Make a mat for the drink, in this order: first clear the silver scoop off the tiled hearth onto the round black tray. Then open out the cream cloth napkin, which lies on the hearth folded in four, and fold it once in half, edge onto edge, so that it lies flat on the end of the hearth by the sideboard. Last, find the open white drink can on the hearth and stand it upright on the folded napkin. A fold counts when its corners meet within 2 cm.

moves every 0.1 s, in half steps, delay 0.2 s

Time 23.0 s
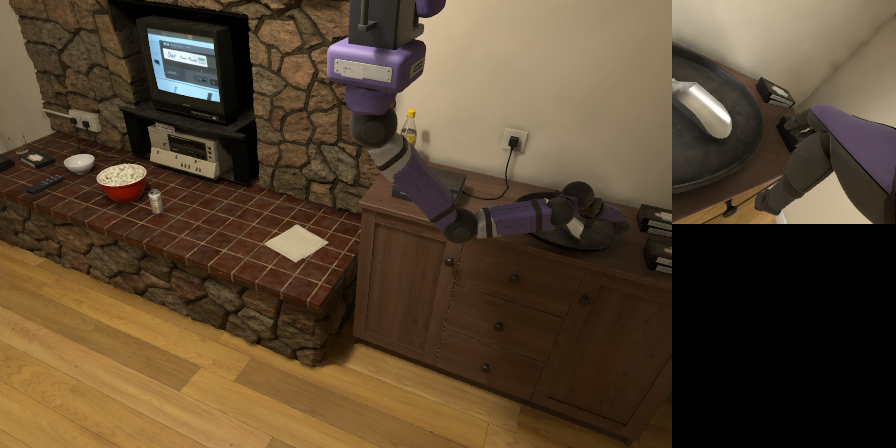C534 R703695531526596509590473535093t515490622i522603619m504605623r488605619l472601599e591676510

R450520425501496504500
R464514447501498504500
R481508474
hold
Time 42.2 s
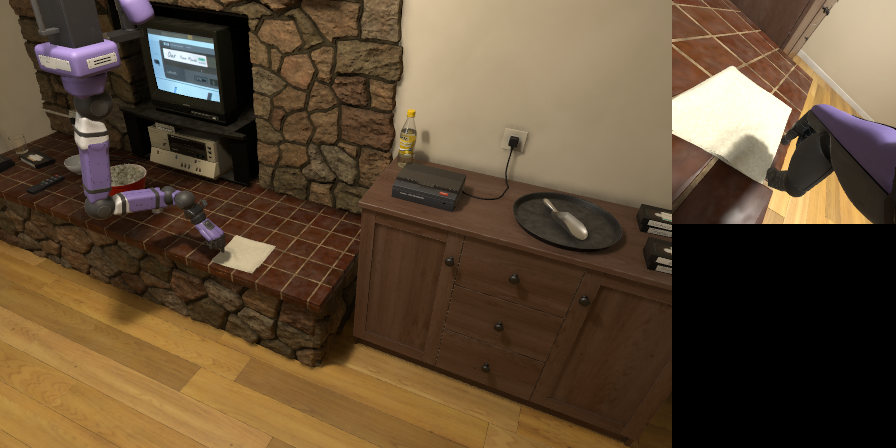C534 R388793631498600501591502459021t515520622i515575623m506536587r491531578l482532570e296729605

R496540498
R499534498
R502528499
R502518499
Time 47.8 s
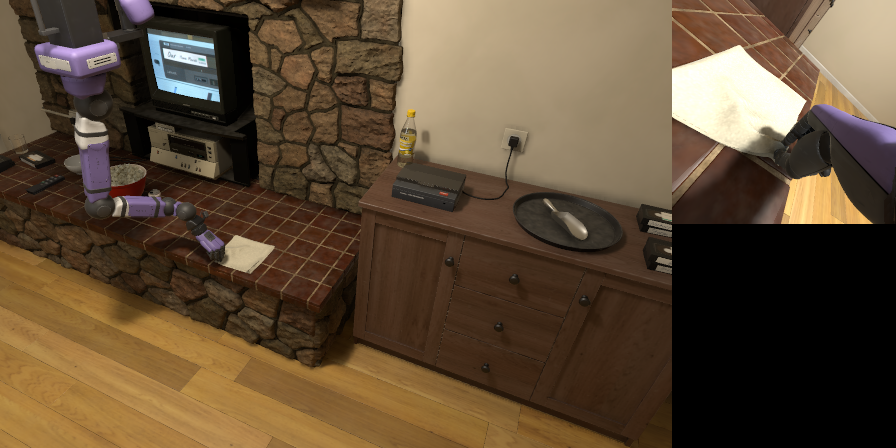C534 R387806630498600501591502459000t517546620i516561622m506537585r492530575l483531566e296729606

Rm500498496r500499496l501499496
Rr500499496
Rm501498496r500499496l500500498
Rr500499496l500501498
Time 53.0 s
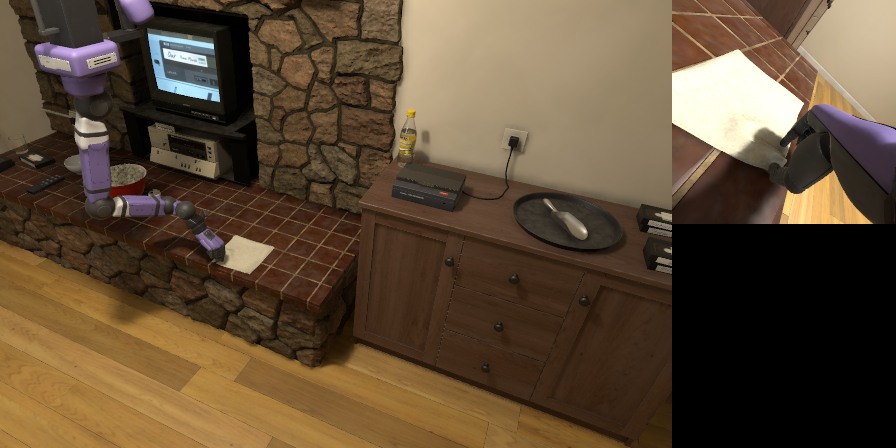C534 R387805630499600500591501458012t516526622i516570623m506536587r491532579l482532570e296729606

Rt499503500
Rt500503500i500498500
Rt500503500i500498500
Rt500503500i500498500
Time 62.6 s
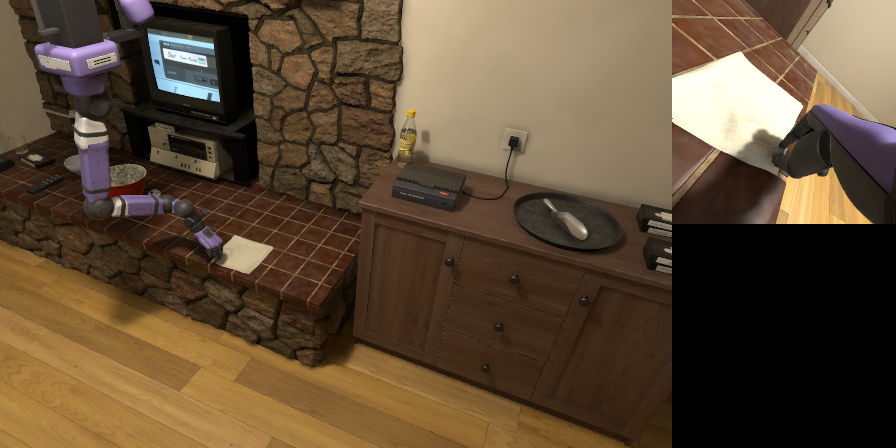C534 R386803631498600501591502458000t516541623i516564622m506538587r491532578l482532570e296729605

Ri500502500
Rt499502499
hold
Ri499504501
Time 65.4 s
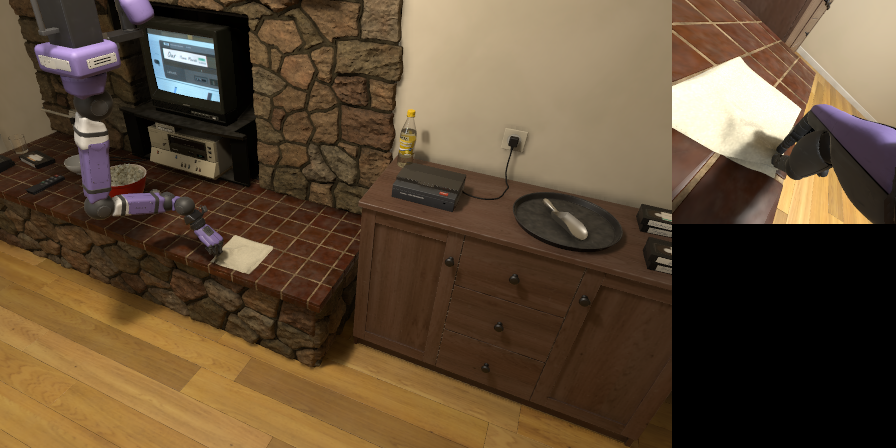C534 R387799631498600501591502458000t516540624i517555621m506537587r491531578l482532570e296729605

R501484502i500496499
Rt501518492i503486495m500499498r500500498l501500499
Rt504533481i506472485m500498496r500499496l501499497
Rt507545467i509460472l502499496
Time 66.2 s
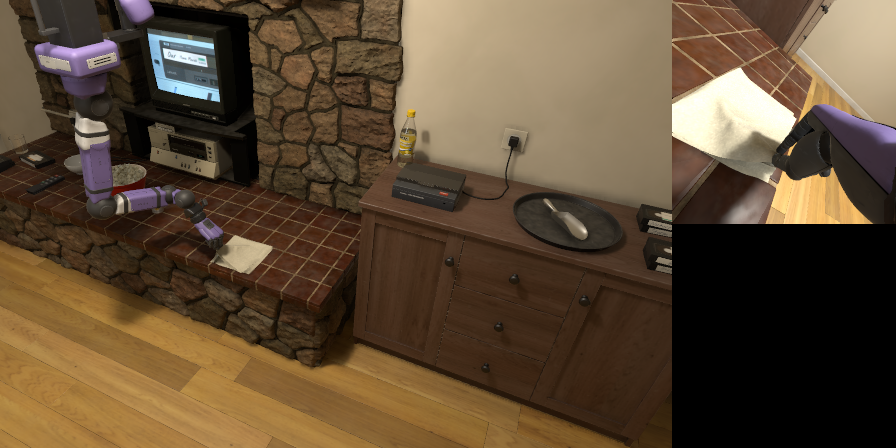C534 R387793632498600501591502458000t516540623i517554620m506536584r492530575l483531566e298729606

Rm500498496r500499496l501499496
Rm500498496r500499496
Rm500499496r500499496l500500498
R502492506500498500500m501499496r500499496l500501498
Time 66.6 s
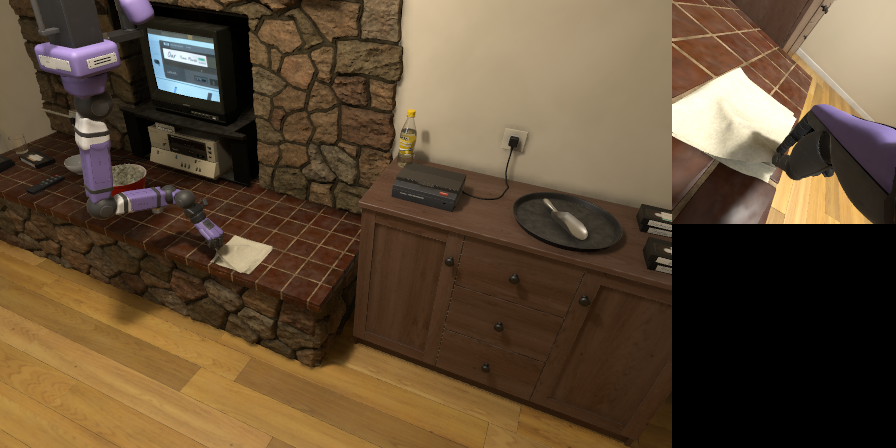C534 R387793632498600501591502458000t516541623i517554620m506535582r492529570l484530561e298729606

R508466521500490497500m501499496r500500496
R518440539502484496500m501499496r500500496l500501499
R523426552505482496500m500499496l500501499
R527426562505478496500m500499496r500500497
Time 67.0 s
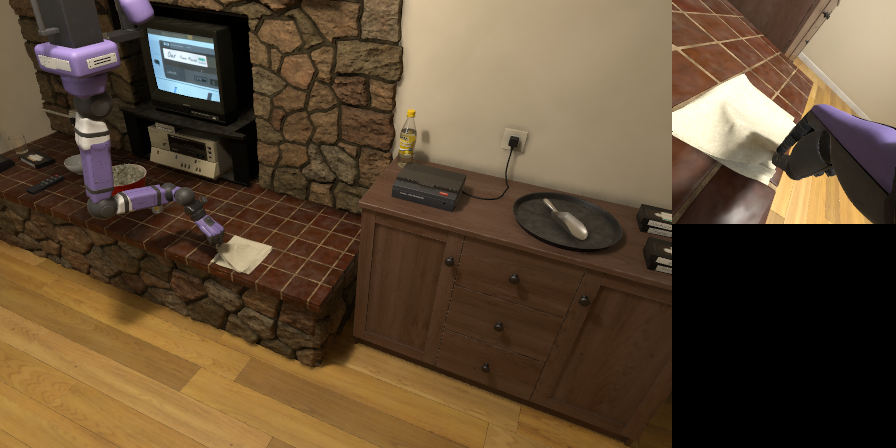C534 R388789635499600501592501462000t516541623i517554620m507535580r492528567l483531558e298729606

R531436569505472494500m500499496
R531448574505468494500m500499496r500501498
R533456580505466494500m500499496
R538462586508466494500m500499496
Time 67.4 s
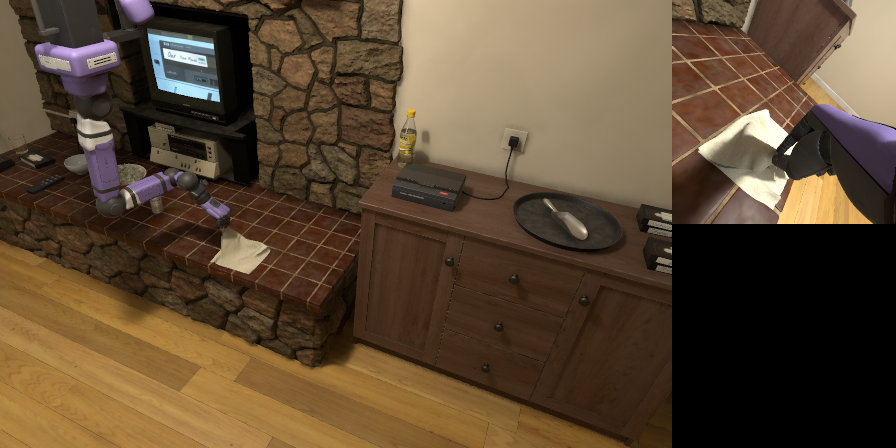C534 R394775648503600505598499478000t516541623i517554620m506535577r492528565l483531556e304730610

R539468588508464494500m500499496
R538480583507464493500
R537498582507466493500m501499497
R537516582507468493500
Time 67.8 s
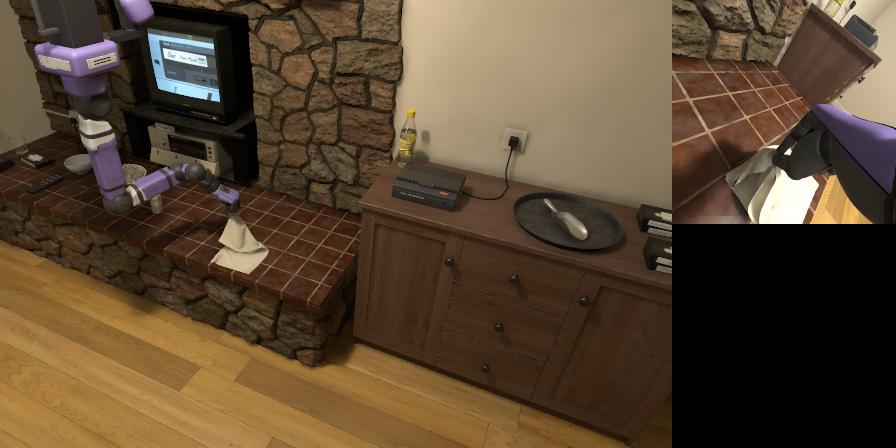C534 R402767666505599510600495504000t516541623i517554620m506534572r492529564l483531556e308731615

R537534582510466493500
R536546583510466493500
R534552581510466493500
R533552580508468494500
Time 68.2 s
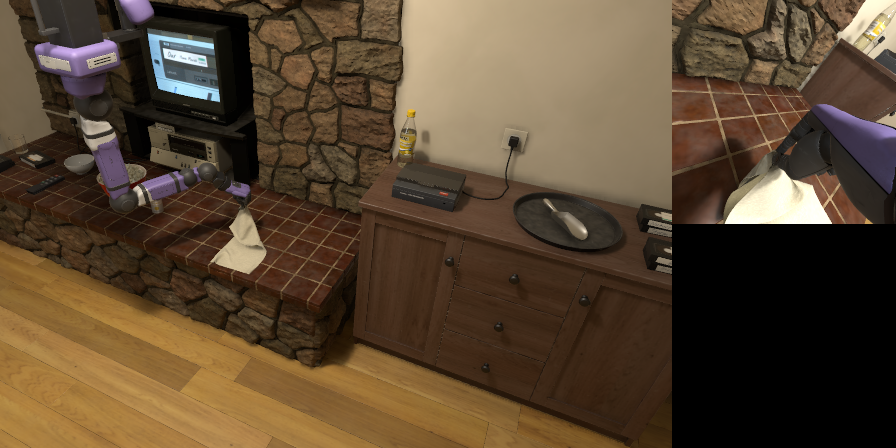C534 R410772683506599516596489527000t516541623i517554620m507533571r492529564l483531556e312731619

R530552565506474495500
R523552552506480495500
R515550538506488498500
R512548531
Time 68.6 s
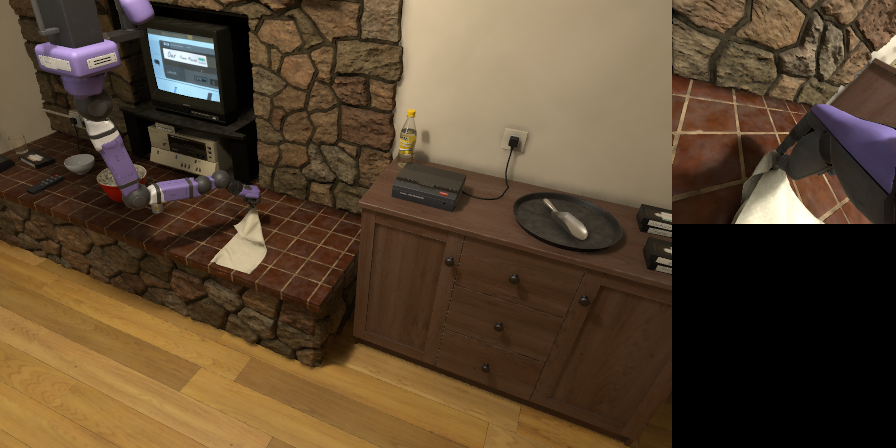C534 R417782698507598521588484546000t516541623i517554620m507533571r492529564l483531556e322730625

R510548525
R509550523500498500500
R510552520
R510550520
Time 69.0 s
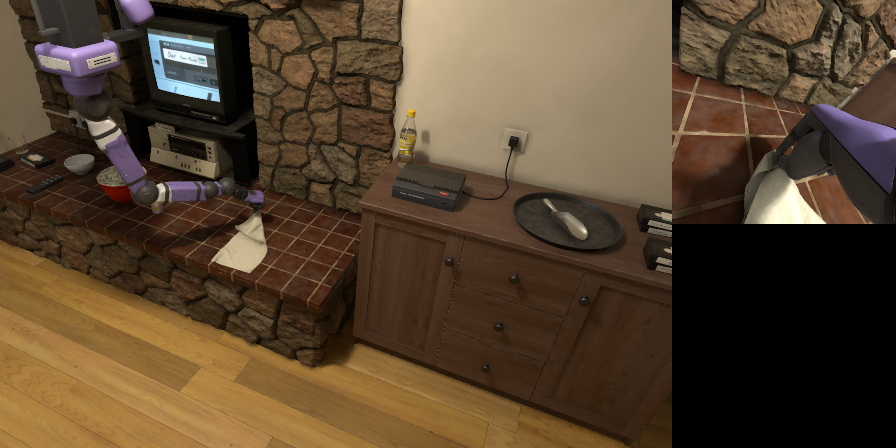C534 R419792705506597523586483549000t516541623i517554620m507533571r492529564l483531556e328728629

R510544520502500499500
R507536517502498499500
R504522509
hold
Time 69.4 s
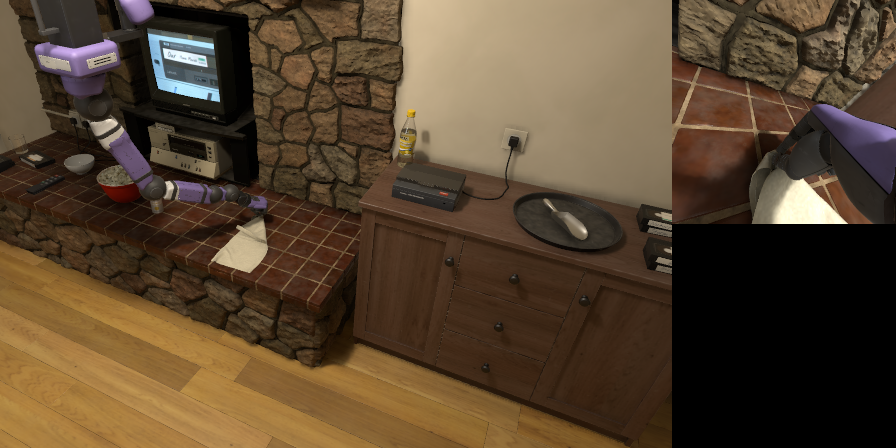C534 R421802709506597523585483549000t516541623i517554620m507533571r492529564l483531556e335725634

hold
hold
hold
hold
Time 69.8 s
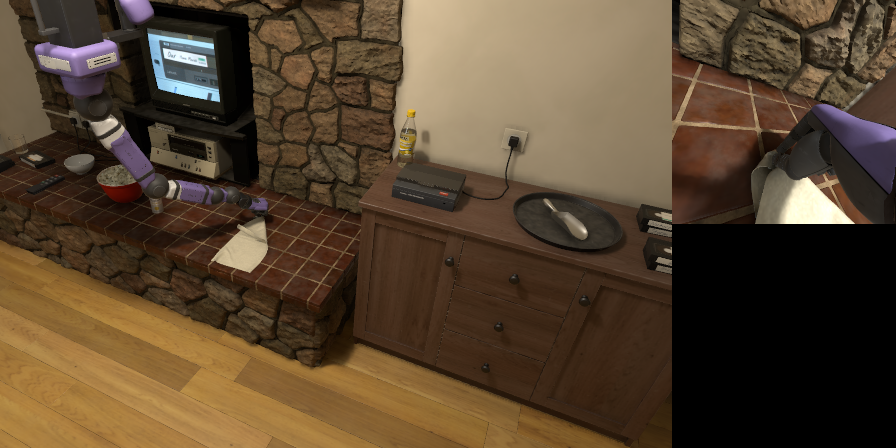C534 R421804710506597524585483550000t516541623i517554620m507533571r492529564l483531556e337724636

hold
hold
Rt507542470i509461474
Rt503527484i505476488m500500503r499500503l500500502
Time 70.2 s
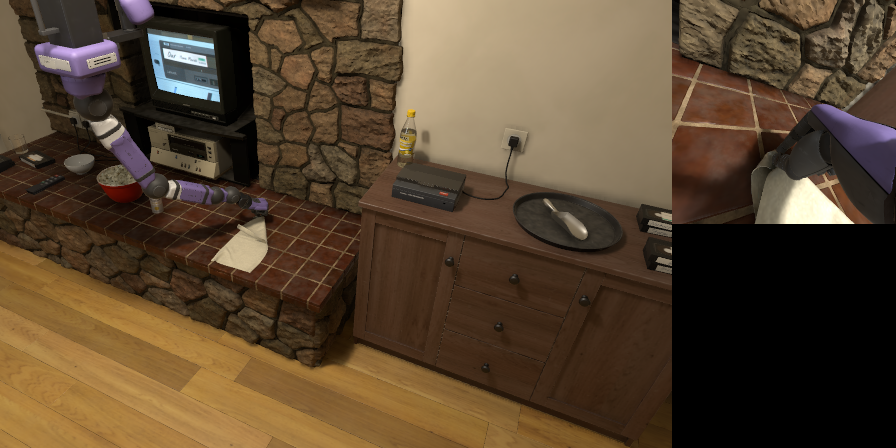C534 R422804710506597524585483550000t516541623i517554620m507533571r492529564l483531556e337725636

Rt500498496i500504500m499501510r499501506l500500507
Rt499480500i498520503m499502510r499502512l500500509
Rt499477500i498525503l500501511
Rt499480501i498521502m500503508r500501507
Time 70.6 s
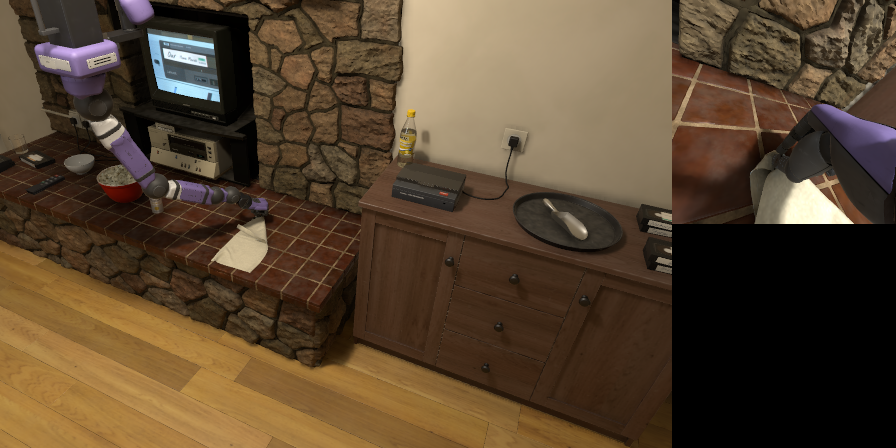C534 R422804710506597524585483550000t516539622i517554620m507533576r492529568l483531560e337725636

Rt499492500i499507500m500501503r500501503l500501506
Rm500501503l500501502
Rt500501500i500498500m500500502l500501502
hold
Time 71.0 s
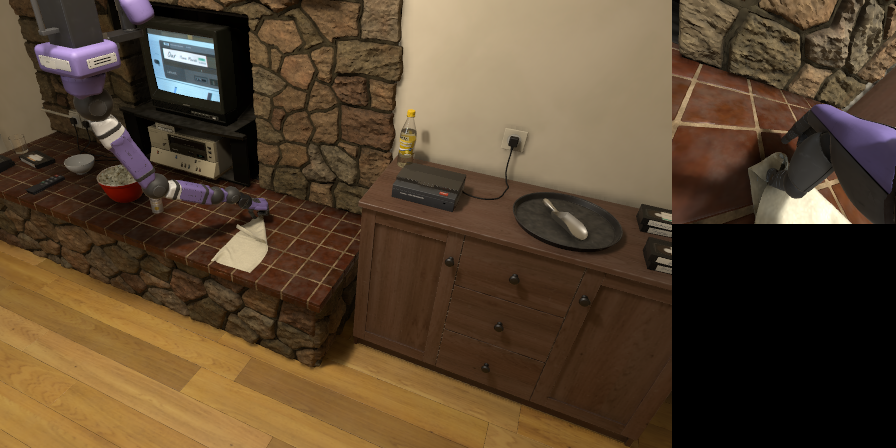C534 R422804710506597524585482550023t515519622i515576623m506536584r491531578l482532569e337725636

hold
Rm500500501l500500501
hold
hold
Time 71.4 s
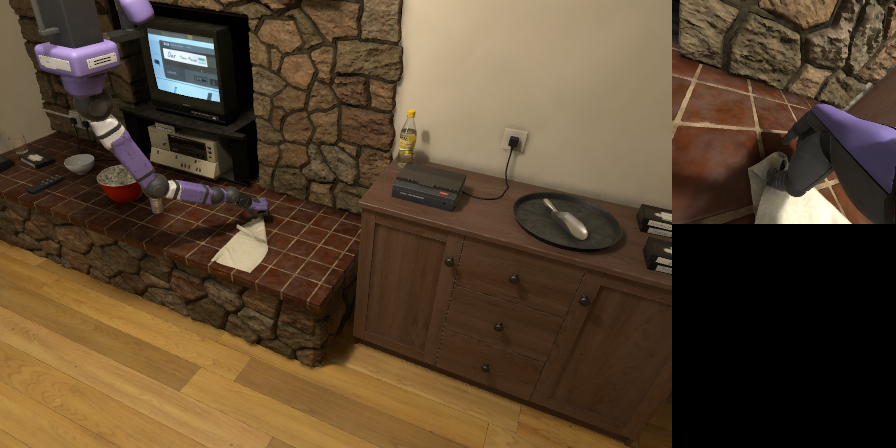C534 R422804710506597524585483550021t515520622i515575623m506536586r491532578l482533570e337725636

hold
hold
hold
hold
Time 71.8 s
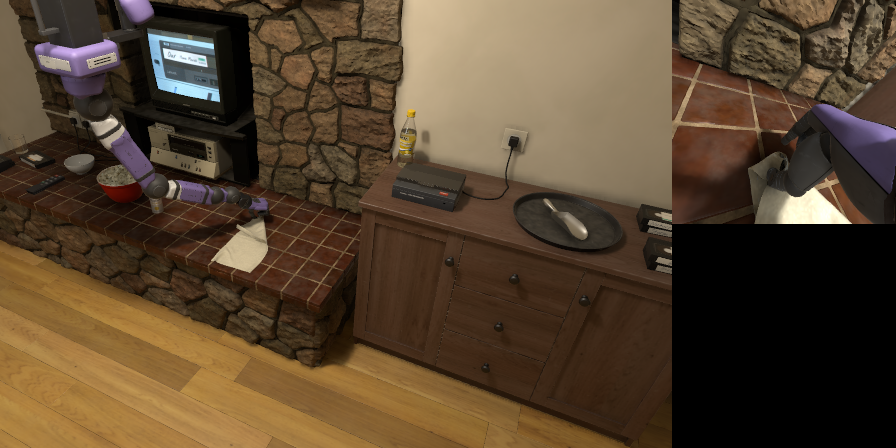C534 R422804710506597524585483550021t515520622i515575623m506536586r491532578l482532570e337725636

hold
hold
hold
hold
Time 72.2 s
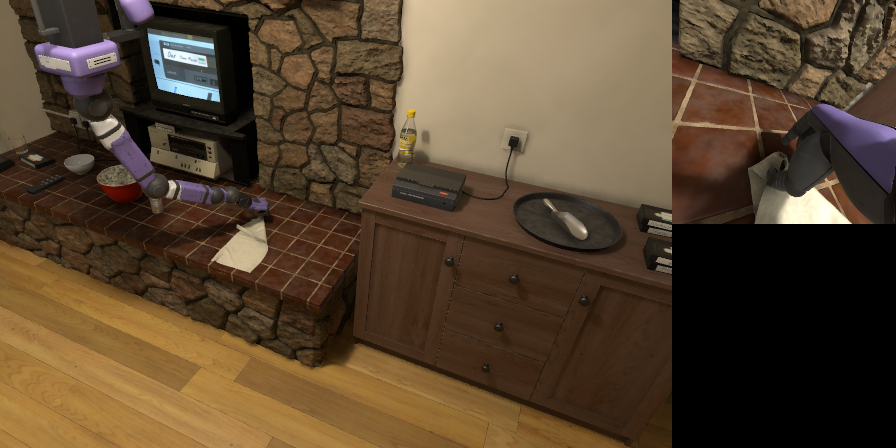C534 R422804710506597524585483550021t515520622i515575623m506536586r491532578l482532570e337725636

hold
hold
hold
hold
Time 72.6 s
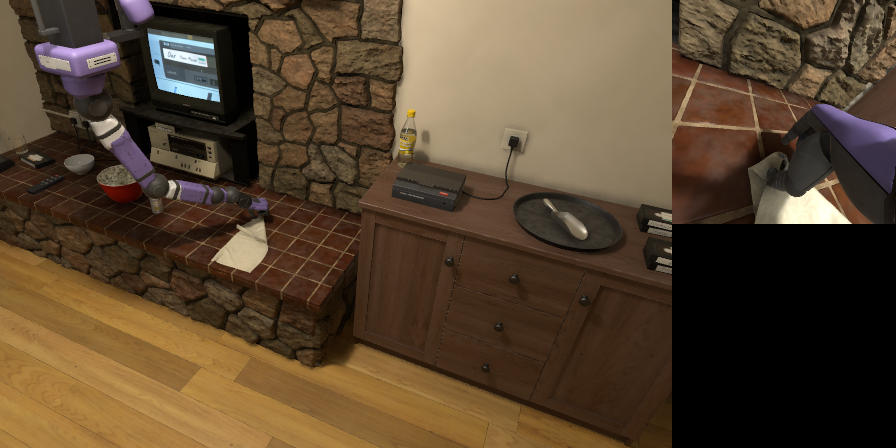C534 R422804710506597524585482550021t515520622i515575623m506536586r491532578l482532570e337725636

hold
hold
hold
hold
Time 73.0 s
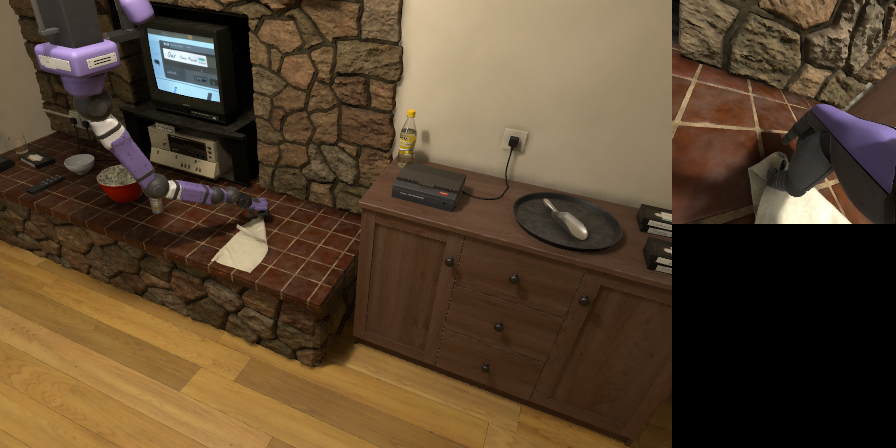C534 R422804710506597524585482550021t515520622i515575623m506536586r491532578l482532570e337725636

hold
hold
hold
hold
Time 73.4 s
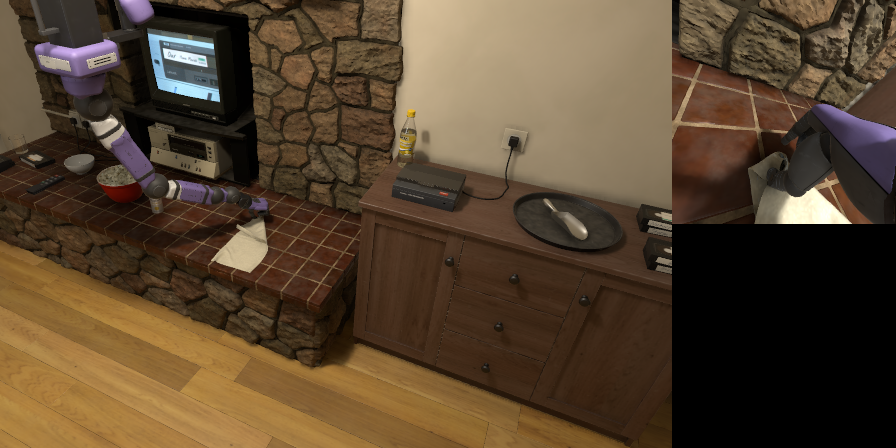C534 R422804710506597524585483550021t515520622i515575623m506536586r491532578l482532570e337725636

hold
hold
hold
hold
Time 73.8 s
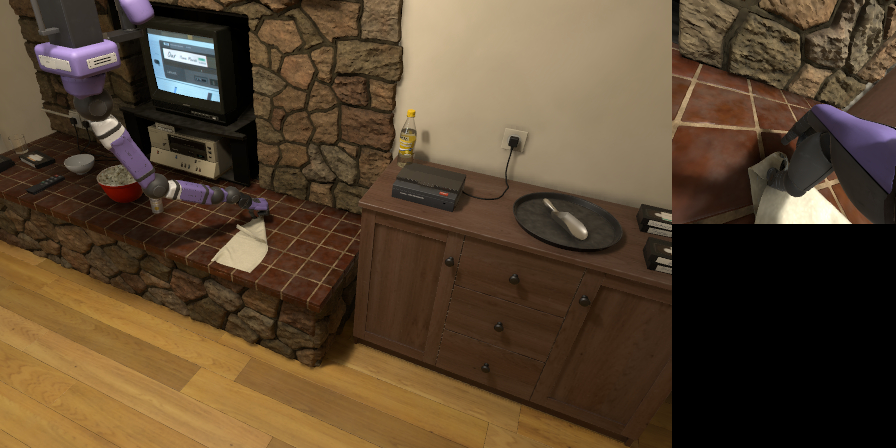C534 R422804710506597524585482550021t515520622i515575623m506536586r491532578l482532570e337725636

hold
hold
hold
hold
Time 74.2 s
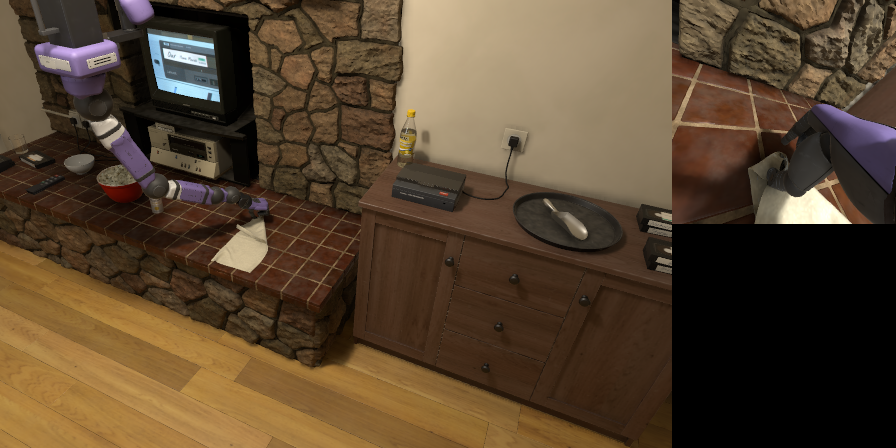C534 R422804710506597524585482550021t515520622i515575623m506536586r491532578l482532570e337725636

hold
hold
hold
hold
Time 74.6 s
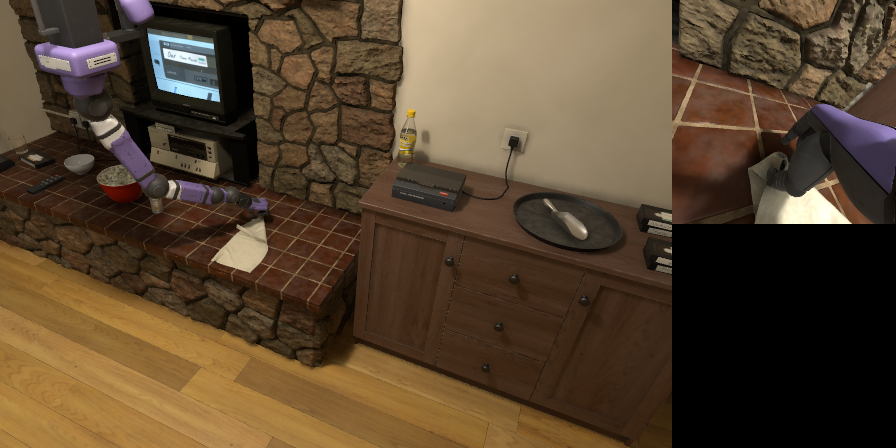C534 R422804710506597524585483550021t515520622i515575623m506536586r491532578l482532570e337725636

hold
hold
hold
hold
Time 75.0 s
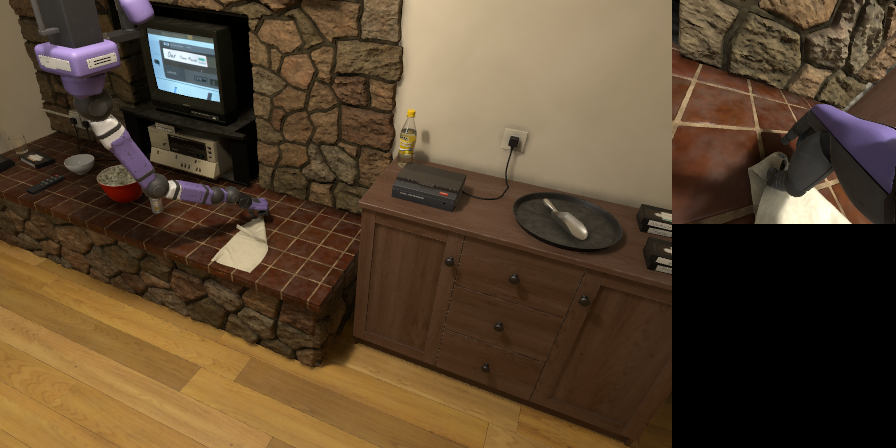C534 R422804710506597524585483550021t515520622i515575623m506536586r491532578l482532570e337725636

hold
hold
R500466500496498501500
R494434499493494500500
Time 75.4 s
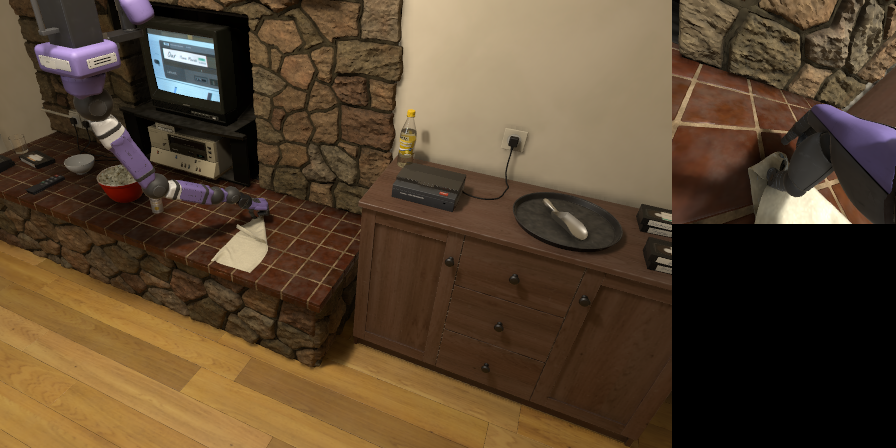C534 R422804710506597524585482550021t515520622i515575623m506536586r491532578l482532570e337725636

R467434499491490501500
R434458494490488503500
R406480487485484503500
R394494480480478502500
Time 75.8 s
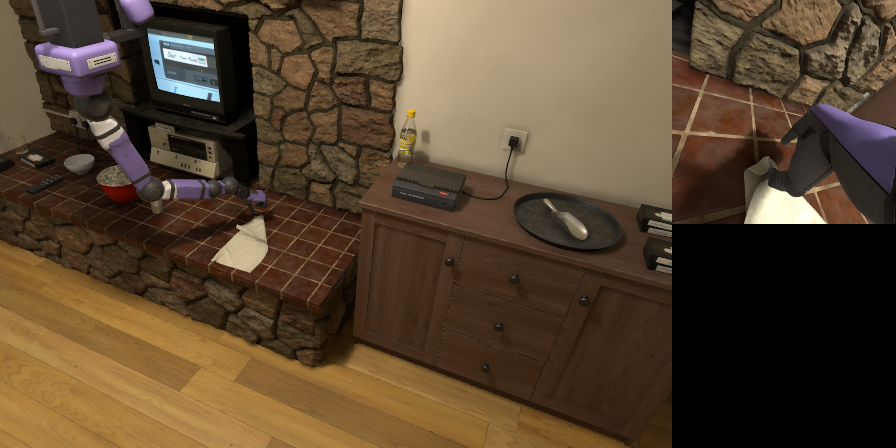C534 R418793709505598519582486555021t515520622i515575623m506536586r491532578l482532570e332726633

R392500474478476504500
R399500470479478505500
R419494470484482505500
R444490477490486503500
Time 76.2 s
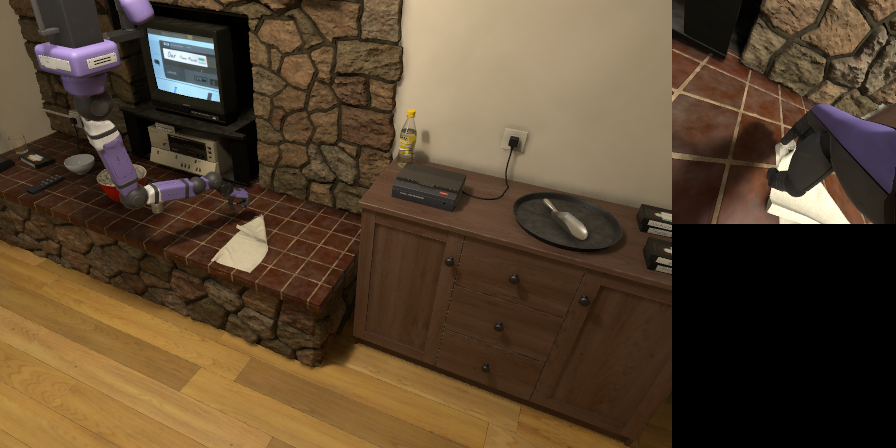C534 R396791704501600506574496568021t515520622i515575623m506536586r491532578l482532570e319730625

R473492490494492502500
hold
R501500502
hold
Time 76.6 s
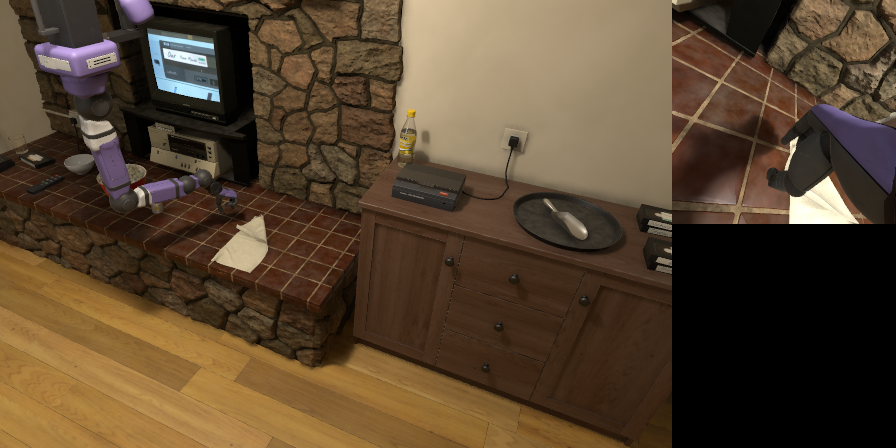C534 R386790700499600498568502574021t515520622i515575623m506536586r491532578l482532570e312731619

B500499500
B501490500
B501476500
B501464500
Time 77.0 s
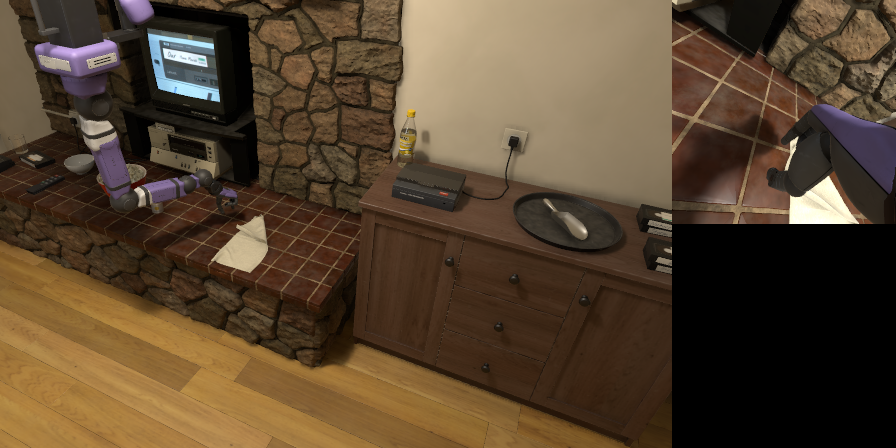C534 R386790700499600498568502574021t515520622i515575623m506536586r491532578l482532570e312731619

B501461500
B501469500
hold
hold
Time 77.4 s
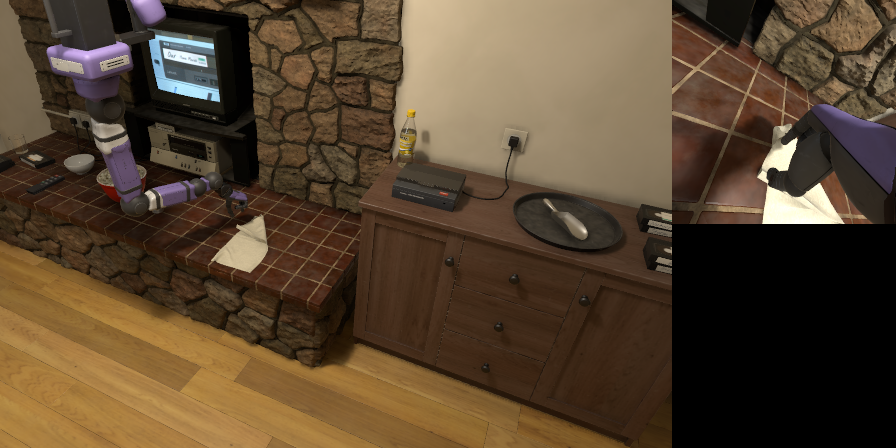C534 R399790694499600498568502574021t515520622i515575623m506536586r491532578l482532570e324731614

hold
hold
hold
hold
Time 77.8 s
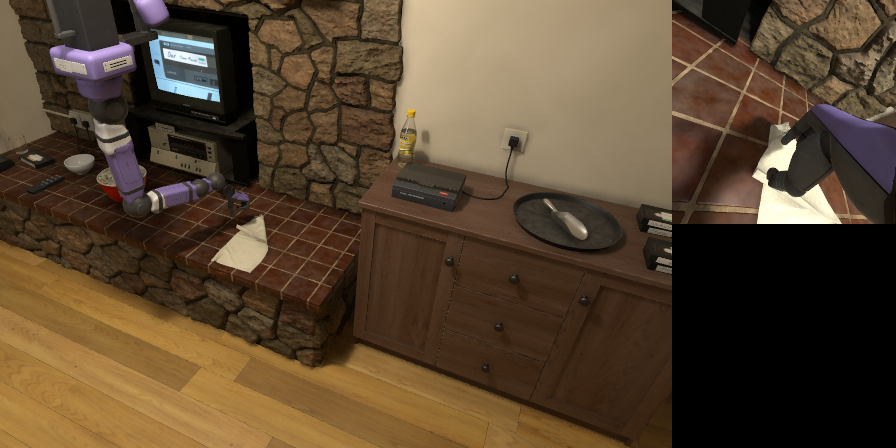C534 R400790694499600498568502574021t515520622i515575623m506536586r491532578l482532570e327731613

hold
hold
R499504498
R493524490
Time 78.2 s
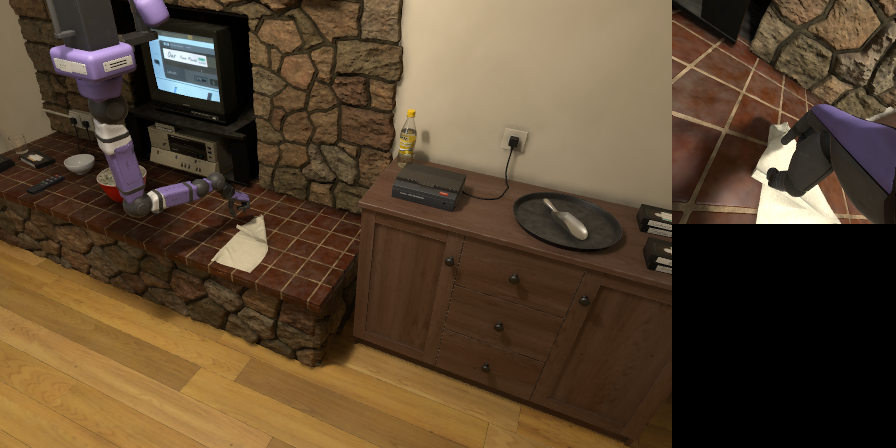C534 R400790694499600498568502574021t515520622i515575623m506536586r491532578l482532570e327731613

R487546482
R486554481
R488548487
R494536495
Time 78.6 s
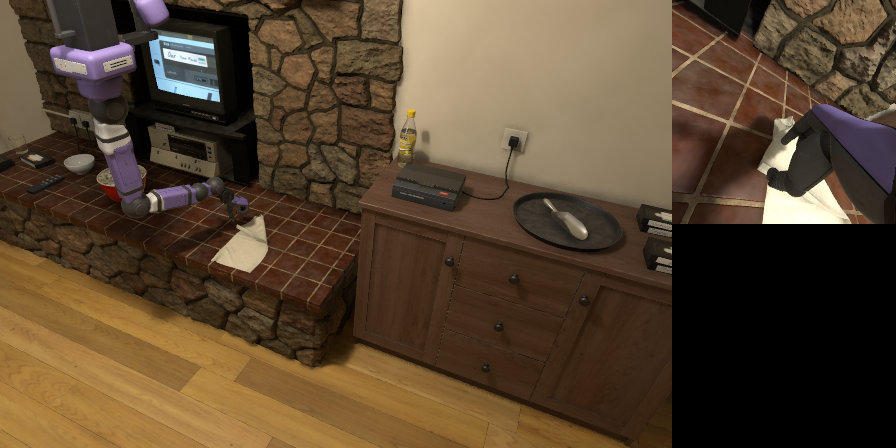C534 R399796691499600498568502574021t515520622i515575623m506536586r491532578l482532570e326731612

R498530497
R499526498
R500524500
R500516500
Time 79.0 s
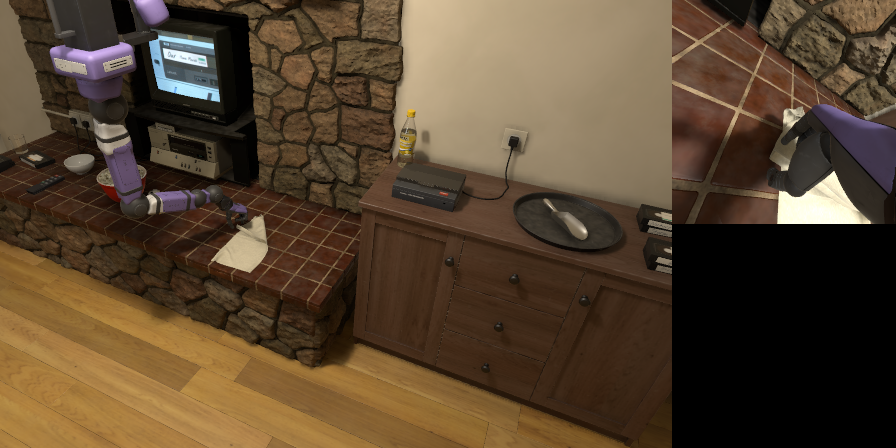C534 R397803690499600498568502574021t515520622i515575623m506536586r491532578l482532570e325731611

hold
hold
hold
Rt500505500i500489499
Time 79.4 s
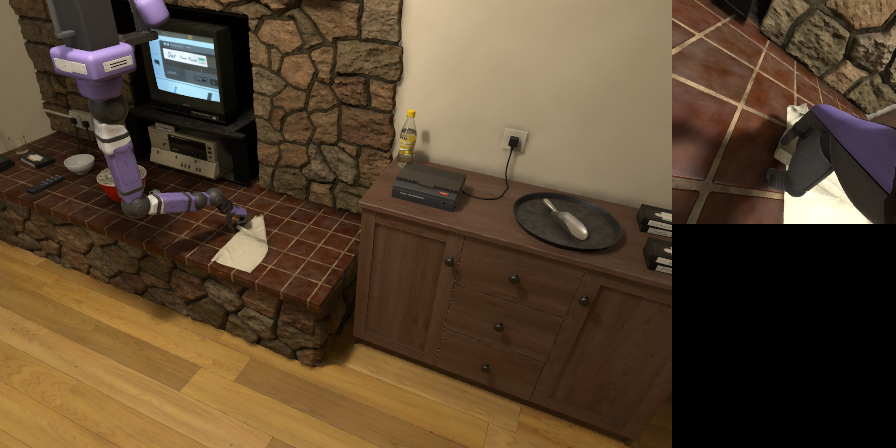C534 R397806690499600498568502574021t515520622i515575623m506536586r491532578l482532570e326731612

hold
Rt500505500
Rt500505500
Rt500505500i500499500
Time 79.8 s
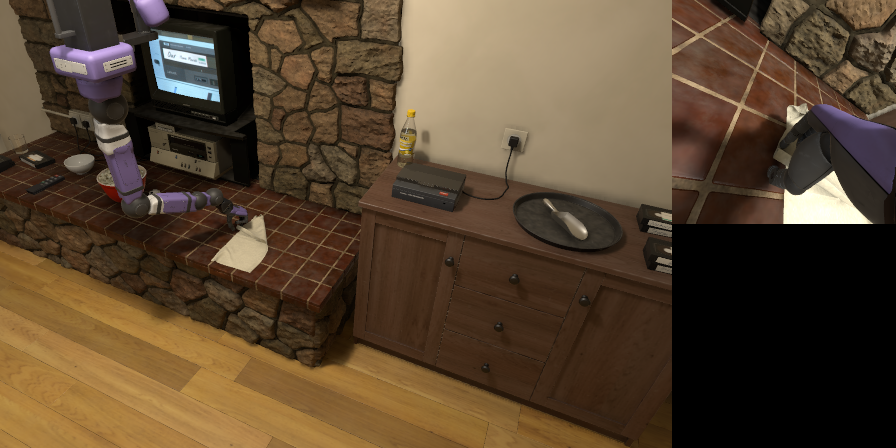C534 R397806690499600498568502574013t515523622i515566623m506536586r491532578l482532570e326731612

Rt500505500
Rt500505500i499504501
Rt500506500
Rt500506500
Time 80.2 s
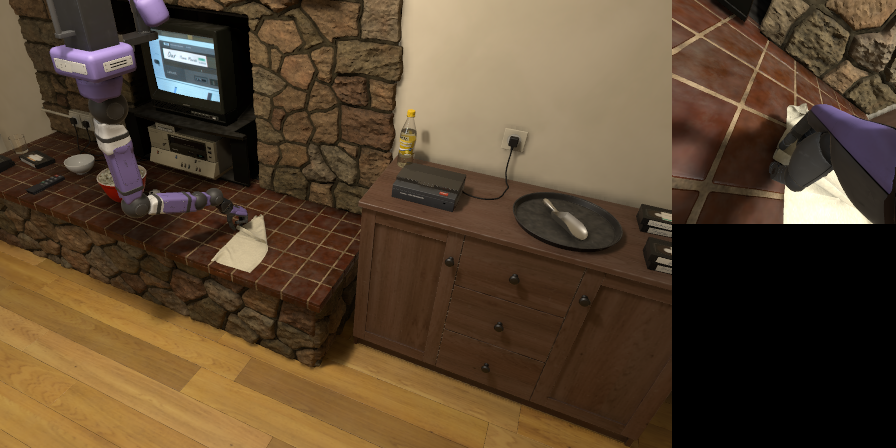C534 R397806690499600498568502574007t515528622i515564622m506536586r491532578l482532570e326731612

Rt500505500
Rt500505500
Rt500504500
Rt500505500
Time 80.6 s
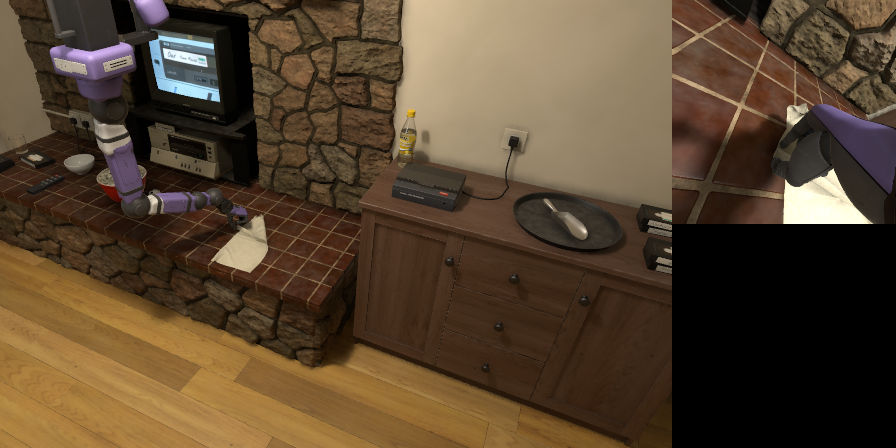C534 R397806690499600498568502574002t515535622i515568623m506536586r491532578l482532570e326731612

Rt500505500
hold
Rt500505499
Rt500506499
